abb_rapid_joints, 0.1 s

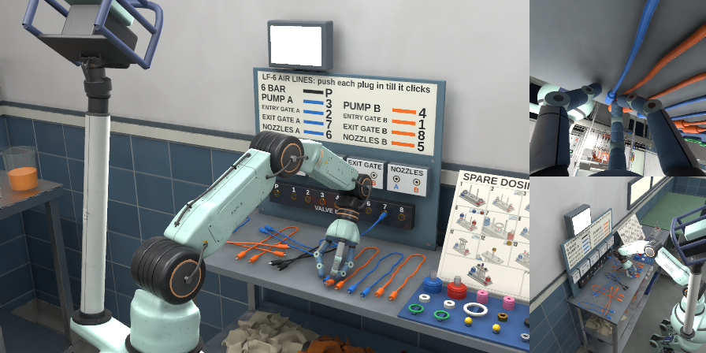R joints 0 47 68 -8 90 83, 464 -40 876, -56 -14 -82, 18 -98 5, 18, tips 0 -35 147, 2 6 144, -9 4 147. Torso joints 230. Base. Camera -728 -995 1677, 67 67 -32, 70 -71 -3
MoveAbsJ [0.4,47.0,68.0,-8.4,89.7,82.8], vmax, fine, tool0;
g_MoveTo 17.8;
Set_thumb [0.0,-34.5,146.8];
Set_index [2.5,6.1,144.4];
Set_middle [-8.9,3.7,147.0];
Set_torso [229.7];
Set_base [0.0,0.0,0.0];

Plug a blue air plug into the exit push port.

MoveAbsJ [0.3,47.2,68.7,-8.7,88.6,83.2], vmax, fine, tool0;
g_MoveTo 15.8;
Set_thumb [0.0,-35.0,147.2];
Set_index [5.4,3.3,145.4];
Set_middle [-3.9,4.2,146.0];
Set_base [0.2,0.0,0.0];
